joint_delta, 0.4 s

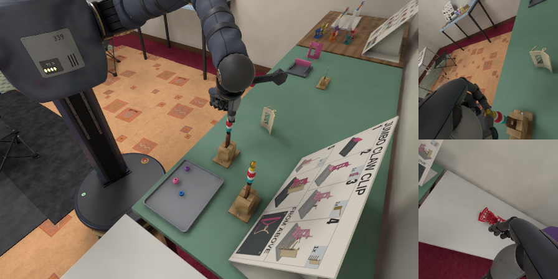R joints 114 67 -76 114 -94 94 -133, 477 -294 384, 0 0 -100, 100 0 0, 96, tips 15 -12 123, 21 106 124, 4 106 125, -13 107 122, -28 104 102. L joints 115 24 -139 66 124 -105 172, 547 307 179, 0 0 -100, 84 -54 -1, 3, tips 18 -33 106, 18 -58 107, 7 -43 73, -10 -41 65, -21 -39 58. Torso joints 635. Base. Camera 903 -51 584, -56 44 -70, 63 77 -1

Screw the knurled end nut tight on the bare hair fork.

L515506503548450522448497t501493498i501507498m500500496r500500496l501499496 B500500500
